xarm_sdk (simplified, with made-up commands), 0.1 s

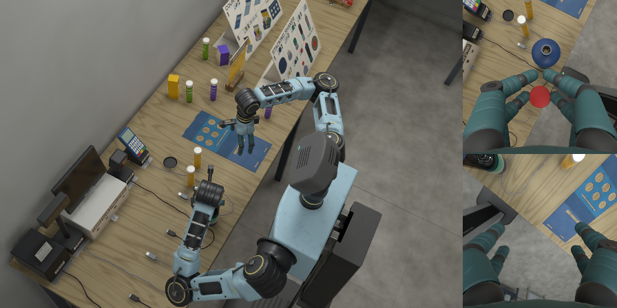R 379 -249 300, 1 0 -100, 68 -73 1, 92, tips 19 -54 131, 19 54 131, -19 55 131, -19 -55 131. L 358 34 341, 21 -39 -90, -90 -44 -2, 5, tips 19 11 129, 19 -10 128, -19 -21 131, -19 22 131. Base. Camera 31 694 1737, 20 -51 -84, -88 -47 7
right.set_servo_cartesian([378.9, -249.2, 300.2, 179.6, -0.1, 42.9])
right.set_gripper_position(702)
right.move_thumb(18.6, -54.1, 130.9)
right.move_index(18.6, 54.3, 131.0)
right.move_middle(-18.6, 54.7, 131.0)
right.move_ring(-18.6, -54.5, 131.1)
left.set_servo_cartesian([357.5, 34.4, 341.4, -178.6, -26.0, -64.8])
left.set_gripper_position(35)
left.move_thumb(18.8, 10.9, 128.8)
left.move_index(18.6, -9.9, 127.9)
left.move_middle(-18.6, -21.4, 131.2)
left.move_ring(-18.6, 21.7, 131.2)
base.move(0.0, 0.0, 0.0)

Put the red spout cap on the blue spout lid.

right.set_servo_cartesian([378.7, -249.4, 300.5, 179.6, -0.2, 42.9])
right.set_gripper_position(701)
right.move_thumb(19.1, -54.0, 131.3)
right.move_index(18.6, 54.0, 131.0)
right.move_middle(-18.6, 54.9, 130.9)
right.move_ring(-18.6, -54.9, 130.9)
left.set_servo_cartesian([339.5, 11.3, 366.4, -179.2, -25.8, -71.7])
left.set_gripper_position(32)
left.move_thumb(18.9, 10.4, 129.2)
left.move_index(18.6, -9.7, 127.8)
left.move_middle(-18.6, -9.7, 127.6)
left.move_ring(-18.6, 10.9, 127.8)
